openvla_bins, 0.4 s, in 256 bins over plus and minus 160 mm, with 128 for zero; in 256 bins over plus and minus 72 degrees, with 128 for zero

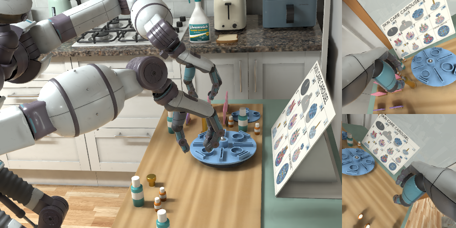R 68 80 1249, 7 90 42, 99 -13 10, 38, tips 21 29 153, 34 87 155, 9 87 155. L 111 -68 1652, 11 90 42, -99 11 4, 34, tips 21 -31 153, 33 -85 154, 9 -85 154. Base. Camera 821, -8 -90 -42

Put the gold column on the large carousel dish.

128 128 128 128 128 128 81 128 128 128 128 128 128 128 128 128 132 141 134 126 106 117 74 128 128 128 128 128 128 128 128 128 128 128 128
